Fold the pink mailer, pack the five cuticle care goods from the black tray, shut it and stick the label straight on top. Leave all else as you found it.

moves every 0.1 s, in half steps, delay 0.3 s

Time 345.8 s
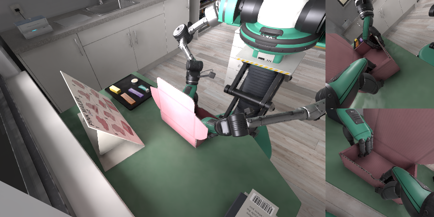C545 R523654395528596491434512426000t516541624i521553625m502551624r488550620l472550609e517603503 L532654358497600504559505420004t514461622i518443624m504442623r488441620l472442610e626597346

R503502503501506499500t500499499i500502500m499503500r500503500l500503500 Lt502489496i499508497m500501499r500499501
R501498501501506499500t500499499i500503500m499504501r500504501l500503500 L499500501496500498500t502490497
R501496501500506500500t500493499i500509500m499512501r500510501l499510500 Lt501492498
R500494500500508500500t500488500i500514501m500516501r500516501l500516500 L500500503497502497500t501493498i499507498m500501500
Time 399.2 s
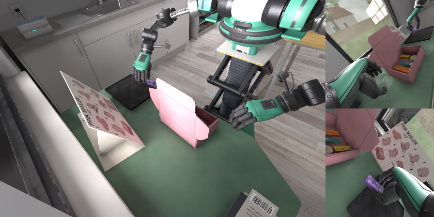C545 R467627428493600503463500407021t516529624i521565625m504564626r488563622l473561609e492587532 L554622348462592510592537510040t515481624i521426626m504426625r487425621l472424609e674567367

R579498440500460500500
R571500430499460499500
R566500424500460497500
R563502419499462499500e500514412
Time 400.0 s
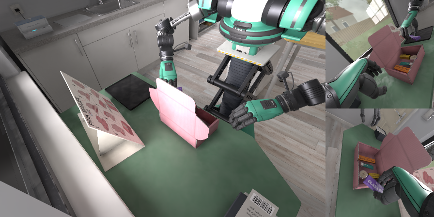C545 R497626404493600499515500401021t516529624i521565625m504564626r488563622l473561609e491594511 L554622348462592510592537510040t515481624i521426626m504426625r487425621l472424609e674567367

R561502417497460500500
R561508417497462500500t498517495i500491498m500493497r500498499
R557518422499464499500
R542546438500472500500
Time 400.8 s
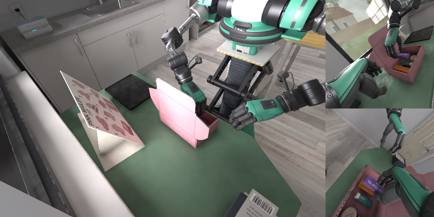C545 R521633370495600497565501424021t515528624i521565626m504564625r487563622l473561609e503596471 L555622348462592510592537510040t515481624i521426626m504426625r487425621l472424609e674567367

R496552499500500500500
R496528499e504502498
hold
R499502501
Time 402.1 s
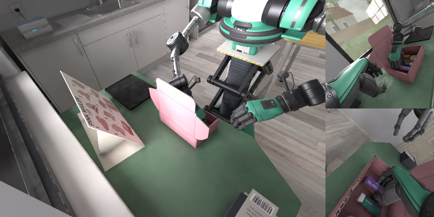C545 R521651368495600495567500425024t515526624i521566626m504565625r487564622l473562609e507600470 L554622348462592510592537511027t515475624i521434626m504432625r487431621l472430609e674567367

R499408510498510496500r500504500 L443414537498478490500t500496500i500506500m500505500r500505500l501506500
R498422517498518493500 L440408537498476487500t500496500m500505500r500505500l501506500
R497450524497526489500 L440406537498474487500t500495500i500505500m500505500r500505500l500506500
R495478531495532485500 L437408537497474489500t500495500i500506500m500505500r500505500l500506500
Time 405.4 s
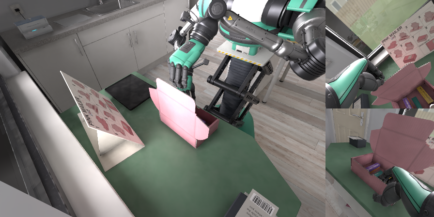C545 R520645400524590463453478415035t515522624i521572626m504571625r487572622l473574609e509617524 L500583362490599493580512559000t515459624i521449626m504451625r487449621l473447609e602571360

L532520527492498509500m500499501e538514489
L539530534491500513500t502481492i498511495m500502499
L536540531489500514500t505466481i498520490m501506497
L532552527489500514500t505464479i497524488m501506497r500505500l500504500
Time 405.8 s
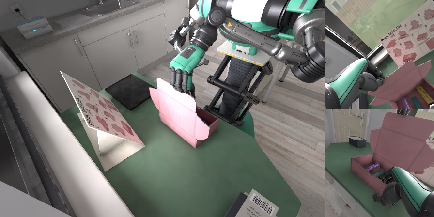C545 R520645400524590463453478414035t515522624i521571626m504571625r487572622l473574609e509617524 L501587363488599492580514559000t515459624i521449626m504453623r487449621l473447609e604574360

L528564523489500514500t505471485i498522490m500505499
L522576518488500516500t503477489i498519491m499503500
L517570514484500520500t502482492i498516493m499501500
L513562509481500523500t502487495i498512495m500500501
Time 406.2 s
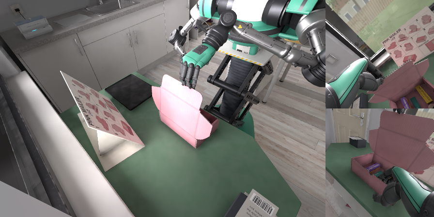C545 R520645401524590463453477415035t515522624i521572626m504571625r487572622l473574609e509616524 L509590370477596483577529557000t515455622i521449626m505453621r487450622l472448610e613577357

L509558505481500526500t502493497i500510496m500498501r501501499e538536509
L500560497481500526500t502496499i501507498m500498502r501499500l500499500e529534510
L494556495481500523500i498504499r500496500l500496500
L494540495488500516500t501493498i498505498m500499501r500497500
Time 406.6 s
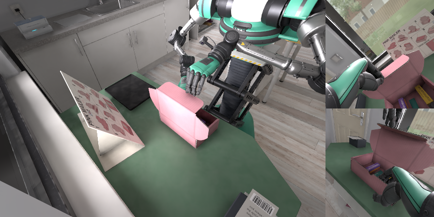C545 R520646400524590463453478415035t515522624i521571626m504571625r487572622l473574609e509617524 L512602373464589473572545553000t514456623i520449626m504454623r487453622l472451609e622586358

Lt501494498i498505498r500498500
Lt501494498
Lt501493497i499505498
Lt502489496i499507497m500501500
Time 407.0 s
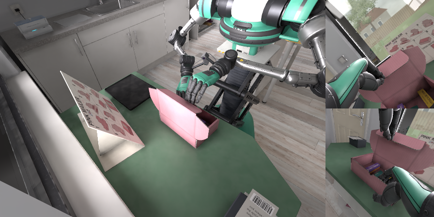C545 R520646400524590463453478415035t515522624i521571626m504571625r487572622l473574609e509617524 L511611372450578463563562547000t515457624i522450626m504452624r488451621l473448609e627592360

Lt502487495r500501500
Lt502486495i499508497
Lt501494498i500503499m500499501r500499500
Rt500502500i500498500m500498500r500498500l499499500 Lt501499499i501500500m500497501
Rt500504500m500499500r500497500l499497500 L500488500505500491500t500503500i501496501m500494502r500496501l499497500
Rt501514497i500492498m500496499 L501470501511500486500t500510500i501488502m499487502r500491501l498491500
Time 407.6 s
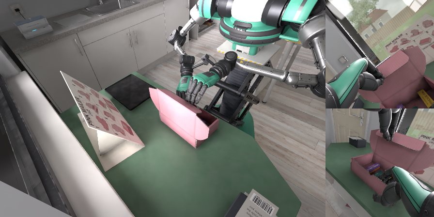C545 R520645400524590463453478415035t515522624i521571626m504571625r487572622l473574609e509617524 L511612372449578463563563546000t514457624i521450625m504453624r488451621l472447609e627592360

Rt502524493i500487497m500494498r500495500l500495500 L503456503515500481500t500516500i500481501m499483502r500486500l499486500
R500498500t502523492i500487496m500494498 L504456504516500480500t500514500i500482500m500488500l501486500
R499472499t499489503i500502501m500501501r500501500l500501500 L511446494522500480500i500490497m500490499r500490500
R491438497500502500500t498480506i500507502e477480489 L523436478528498482500t500503500i500494498m501491500e505452486
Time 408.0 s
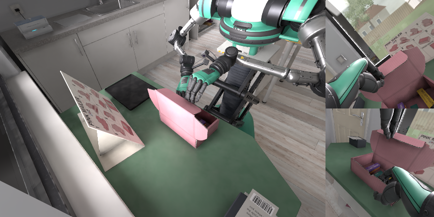C545 R520645400524590463453478415015t516536621i521566625m504567624r487568622l472570609e509617524 L512607372456584468567554550011t514467624i522442628m503441626r488441622l471438610e625589359

R468420502500508494500t498481505i500507502 L547438462532496492500i499498500
R442426512500514489500t499494501i500502500 L571454451537496502500i499500501m501495501
R424436522498518484500t500499500 L579480442538494509500t501499500i499502500m500501500
R416442525498522484500i500499500 L576496434539494512500t501499501m500503500
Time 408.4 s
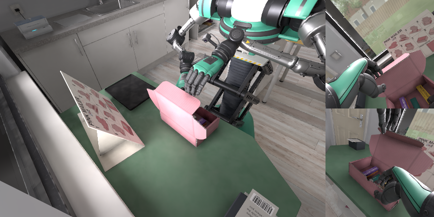C545 R518638400524590463452477415025t515528624i521568625m504567625r487568622l472571609e507615523 L515597370466592481572538558030t514475624i522431625m504430625r488432622l472430609e624583357

R412446527499524483500 L563516424539494512500
R410448525499524480500 L553530415540494510500
R412446521498522482500 L533540413540492510500
R413442514498524482500 L511542415539492512500
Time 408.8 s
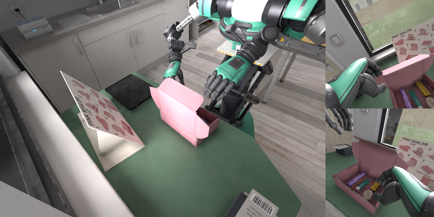C545 R503625404528587459439482423028t515525624i521569625m504568625r487569622l472571609e502608527 L530594359462592504568525569029t515475624i521432625m504431625r488431622l472430609e645578356

R415442503498524482500 L482544426537492510500e484512496
R419446487498524482500 L458544436534492510500
R434466462499522483500 L448546459526494508500
R451486441500522486500 L451548482517496505500
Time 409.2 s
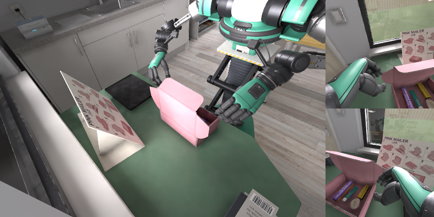C545 R485613408532582452425491434028t515525624i521568626m504568625r487569622l472571609e499602529 L535602342454585527563509577028t515475625i521432625m504431625r488431622l472430609e657576359

R475508436500516489500 L461548504509498503500
R494522445498512493500 L467544518
R507532457 L479530519
R515536467500502500500 L490512510
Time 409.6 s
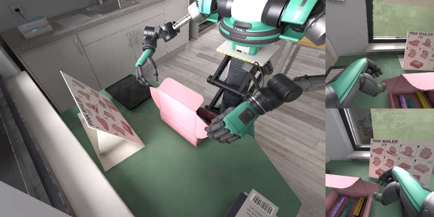C545 R473607400534578447416500446028t515525624i521568626m504568625r487569622l472571609e495602519 L525611336450577540561498579028t515474625i521432625m504431625r488431622l472430609e648582358

R514528480
hold
hold
hold
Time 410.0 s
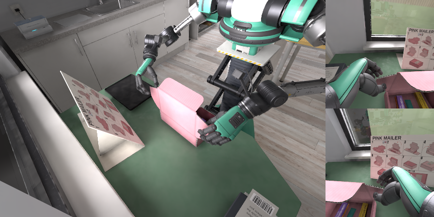C545 R474613391534577446414502449028t515525624i521568626m504568625r487569622l472571609e497605510 L521616338450577540560498580028t515474625i521432625m504431625r488431622l472430609e644585358

hold
R503500508 L504498507
R508500515e498496520 L506498514500502500500
R508498515
hold
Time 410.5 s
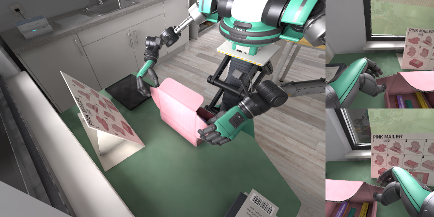C545 R475614391534577446414502449028t515525624i521568626m504568625r487569622l472571609e497606509 L521616338450577540560498580028t515474625i521432625m504431625r488431622l472430609e644585358

hold
hold
hold
hold
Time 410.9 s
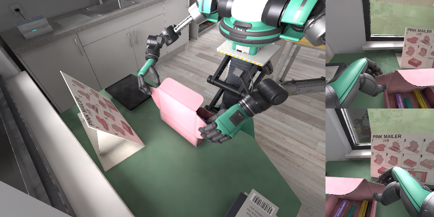C545 R476614393534577446414502449028t515525624i521568626m504568625r487569622l472571609e497605512 L522616340450577540561498579028t515474625i521432625m504431625r488431622l472430609e645585358

Rt500505500i500494500m500495500r500495500l500495500 Lt500494500i500504500m500505500r500506500l500505500
hold
Rt500505500i500494500m500495500r500494500l500495500 Lt500494500i500504500m500505500r500506500l500506500
Rt500504500i500494500m500495500r500494500l500495500 Lt500495500i500504500m500505500r500506500l500506500
Rt500504500i500494500m500495500r500494500l500495500 L501500501t500495500i500504500m500505500r500506500l500506500
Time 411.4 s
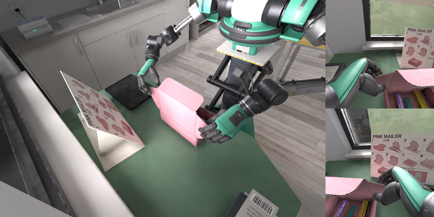C545 R476614393534577446414502449023t515527624i521565626m504565625r487566622l472568609e497605512 L522616340450577540561498579022t515471625i521434625m504434625r488434622l472432610e645585358

Rt500504500i500493500m500495500r500494500l500495500 Lt500495500i500504500m500505500r500506500l500506500
Rt500504500i500493500m500495500r500494500l500495500 Lt500495500i500505500m500505500r500506499l500506500
Rt500504500i500494499m500495500r500494500l500495500 Lt500494500i500505500m500505500r500506499l500506500
Rt500505500i500496499m500494500r500499499l500494500 Lt500499499i500505500m500505500r500501499
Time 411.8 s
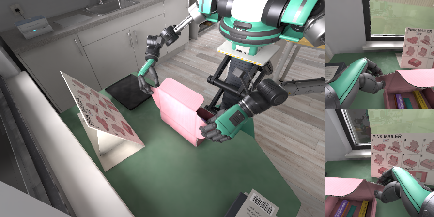C545 R476614393534577446414502449012t515532624i521558626m504560625r487560622l472563609e497605512 L522616340450577540561498579012t515466625i521439625m504440625r488441622l472439610e645585358

Rt500501500m500498500r500498499l500495500 Li500505500m500505500
Rt500506498i499496499m500499499r501497499l501493500 Li500505500m500501500
Rt501513495i499492497m500498498r501498499 Lt500490498i500502499m500501499l500502500
Rt502517493i499491496m501497497r501497499 Lt501483495i500504497m500502498r500501500
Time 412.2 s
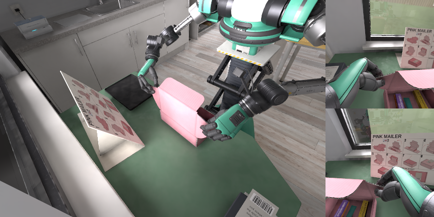C545 R476614393534577446414502449001t515536625i521551625m504553626r487555622l472556609e497605512 L522616340450577540561498579003t515463625i521444625m504446626r487445622l472446610e645585358

Rt502516494 Lt502479493i500506497m500504498r500502499
R503500503497508500500t502516494i499490496m500496498 L503500503499492501500i500507497m500506497r500503499
R510500507496522502500 L509500508499480504500t501483494
R516500512493532502500 L515500514502468507500t501484494i499508496
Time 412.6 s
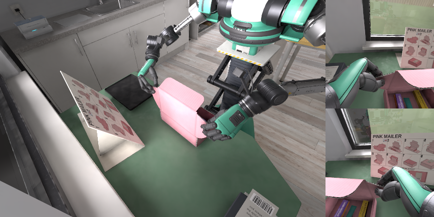C545 R476614393534577446414502449000t515538624i521550625m504553625r488554622l473549609e497605512 L522616340450577540561498579000t515461625i521447625m504446626r487444622l472448610e645585358

R520500514492536500500 L516500518500464508500
R520502511492536500500 L513502518500464508500r501504499
R520502511492536500500 L512502519502464510500
R523504508492536500500 L511504521502464510500
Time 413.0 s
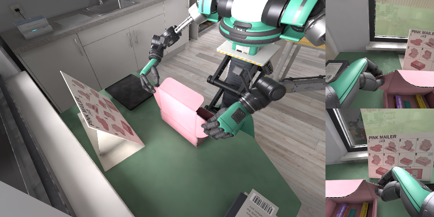C545 R477614394526575440408500460000t515538624i520550625m504553625r488554622l473549609e499608513 L523616341444575534551500586000t515460624i521447625m504446626r487444622l472449610e648585359

R526504508490536502500 L511504524500464508500
R531506508492536503500 L508506529500464508500
R537508505492536503500e530528474 L508506535499464510500e483530509
R544508500492536503500 L507508542497466509500
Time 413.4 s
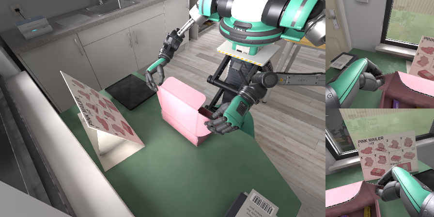C545 R480614396509571431401498485000t515538624i520550625m504553625r488555622l473549609e504614513 L526616344432571518528503596000t515460624i521448624m504446626r487444622l472449610e651588361

R548510496492534503500 L503510547497466509500
R552514491492534503500i499488495m501496499r500498499 L494512550497466509500
R555516483490532505500 L488514554498466511500
R552522486486524512500t501514495m500498500 L492522553491474516500
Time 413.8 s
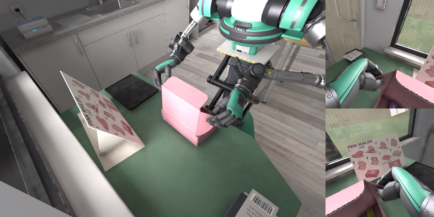C545 R485615398489567426401495510000t515539624i520551626m504553624r488553622l473549609e510620509 L528617350426567499503506600000t515459624i521446625m504446625r488446621l472449610e649594363

R547534503482512519500 L507534545485486522500t500485494i499510497
R543548516478500523500t498513495i501484494e516512548 L520546540480498525500e528522520
R537558519478494526500e508508559 L524554536477506525500t498487495
R530562517478492526500e506504558 L522560526477508525500
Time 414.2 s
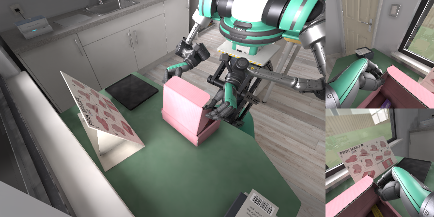C545 R494617397468559426406492534000t517539624i519555627m504551625r488551621l473549609e519625501 L528618358423559478479509597000t517459624i521443625m504447625r488448621l472449610e640605367

R526566516480490528500e506502549 L522564521475508523500
R520554511485490522500 L515552517481508518500
R511534502t496512496m501499499
L497512506
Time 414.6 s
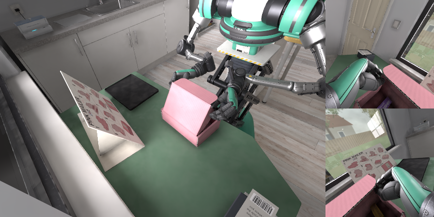C545 R500624402457539419410480538000t518540624i521556627m504551625r488551621l473549609e522627511 L534626363414539468474520595000t517458624i520440626m504446626r488448621l472449610e647609372

L494506503501504499500
L494506503t498488496i500514495
hold
R503506494t498506498i499491497m500499500 L496504502
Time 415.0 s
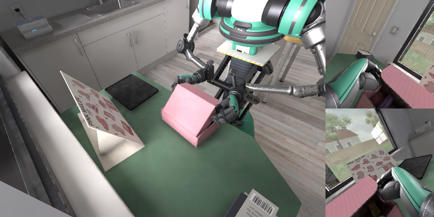C545 R502630404456528415411474537000t517539624i521556627m504552625r488551621l473549609e522627516 L536631365410528467474527593000t517458624i520440627m504446626r488448621l472449610e649610374

R501500496t501500500i500499500m500499500 L499500499
R501496496t500499500i500501500m500501500r500501500l500501500 L501500499
Rt500498500i500501500m500502500r500502500l500502500 L500500500
R500498497t499498500i500504500m500502499r500503500l500503500 Lt497488495i499516494
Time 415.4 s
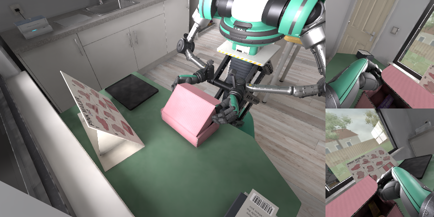C545 R502630404456528415411474537000t517539624i521557627m505552625r488551621l473549609e522627516 L536631365410528467474527593000t516458624i521440626m504446626r488448621l472449610e649610374

Rt499497500i500504500m500503500r500504500l500504500
R507498512t499492500i500507497m500509500r500510501l499511500 L499504501i499515495
R520494540t499487500i500517496m500514501r500510500l499518500
R518490563510496504500t499483500i500523494m500518500r500513500l500520500
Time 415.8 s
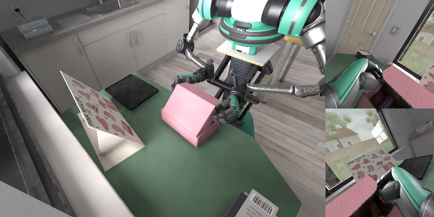C545 R502629404457529415411474536004t517537624i521558628m505554625r488553621l473551609e522627516 L537631364410528468475526593000t516458624i522441626m504446625r488448621l472449610e650610373

R498486569523490505500t499482500i500518499m500517500r500514501l500519500e465460572 Li498516493
R478482556533484506500t499481500i500513501m500518500r500518501l499519500
R469476536536482506500t499481500i500512502m500517500r500521500l501515499
R468470514537480505500t500487500i500510501m500513500r500516500l501510498 Li499514495m500503499
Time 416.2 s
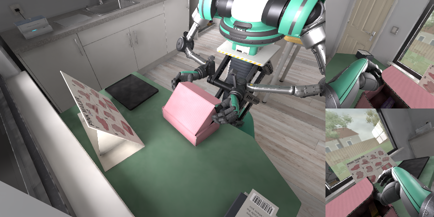C545 R505628411458531415410472534033t516523624i521574624m505569625r488565621l472569610e522626523 L536631365410528468475526593000t516459624i522443626m504448625r488448621l472449610e650610373

R470460494535480503500t500495500r500510500l501506498
R475454480535482500500l499505498 Li499515494
R481452471535482497500
R488454464535480497500e460478455
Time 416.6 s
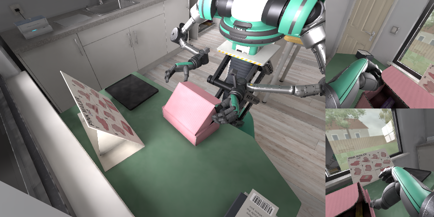C545 R500624419467550420408463515075t515501625i521592625m504590625r488590622l473590609e512615534 L536631365410529468475526593000t516460624i521443626m504448625r488448621l472449610e650609373

R499458458535480497500l500500501e463482440 Lt496486495i498513494
R510464454535480497500e469488425
R517468450535480497500e476492414 Li498515494
R521474448535480497500e482490409
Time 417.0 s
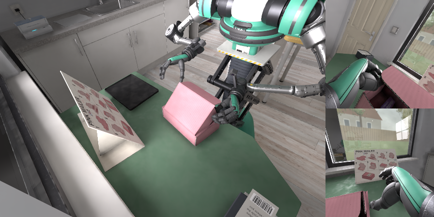C545 R497615413479571432408463491078t515500625i521593625m504593625r488593622l472595607e502609526 L536631365410529468475526593000t516460624i522444626m504448625r488448621l472449610e650609373

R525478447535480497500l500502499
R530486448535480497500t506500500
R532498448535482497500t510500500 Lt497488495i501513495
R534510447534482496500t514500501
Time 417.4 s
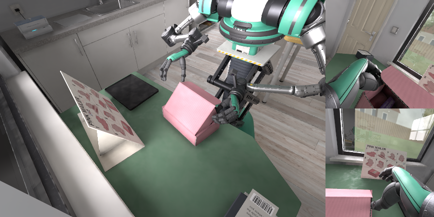C545 R500610405487584448409469472078t510501624i521593625m504593625r488593622l473593608e499607513 L537631365410529468475526593000t515459624i519443626m504448625r488448621l472449610e650609373

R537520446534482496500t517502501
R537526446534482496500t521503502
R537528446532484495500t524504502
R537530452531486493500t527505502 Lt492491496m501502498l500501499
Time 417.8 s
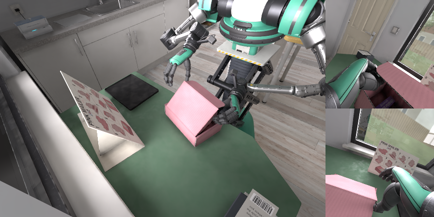C545 R506609396495595470415480452080t503498622i521593625m504593625r488593622l473593608e498604495 L537631364410529467475526593000t517457624i519438627m504448625r488448621l472448610e650609373

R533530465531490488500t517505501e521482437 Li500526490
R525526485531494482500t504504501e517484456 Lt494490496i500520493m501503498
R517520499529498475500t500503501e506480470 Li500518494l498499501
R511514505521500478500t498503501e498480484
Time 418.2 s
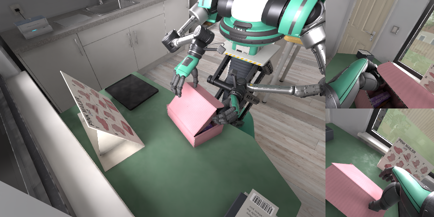C545 R513614388501600494422497437080t521498624i521593625m504593625r488593622l473593608e501600479 L537631364410529468475526593000t517457624i520439627m504448625r488448621l473449609e650610373

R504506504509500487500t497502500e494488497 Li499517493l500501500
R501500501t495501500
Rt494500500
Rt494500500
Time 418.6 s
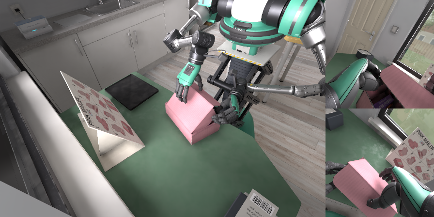C545 R518618387516598514426521436077t524502625i521593625m504593625r488593622l473593608e503596472 L536631365410529468476526593000t515458624i520443626m505447625r488448621l472449609e650609373

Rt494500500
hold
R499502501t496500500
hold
